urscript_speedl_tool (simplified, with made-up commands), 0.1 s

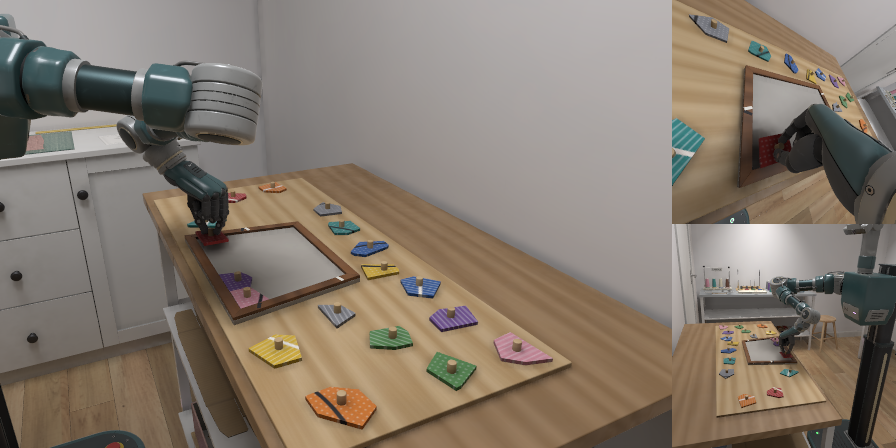R -248 404 980, 0 100 0, 98 0 -19, 1, tips 15 35 124, 16 59 125, 7 44 70, -10 41 62, -21 40 56. Base. Camera 460, 0 38 93, 100 1 0

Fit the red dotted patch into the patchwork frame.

speedl(in_tool([0.010, -0.002, 0.015, -0.05, -0.01, 0.09]), a=5)
rq_move(255)
set_thumb([0.000, 0.000, 0.000])
set_index([0.000, 0.000, 0.000])
set_middle([0.000, 0.000, 0.000])
set_ring([0.000, 0.000, 0.000])
set_little([0.000, 0.000, 0.000])
set_base([0.000, 0.000, 0.00])
